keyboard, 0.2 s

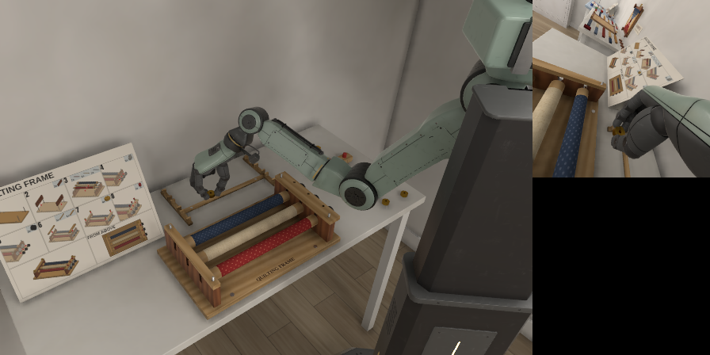R -130 908 1040, -2 100 0, -98 -2 -17, 14, tips 19 38 148, 31 70 150, 8 72 150, -13 51 67. Base. Camera 1871, 2 63 78, 100 -4 0

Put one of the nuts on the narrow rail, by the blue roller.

> a30 r9 s35 q3 x14
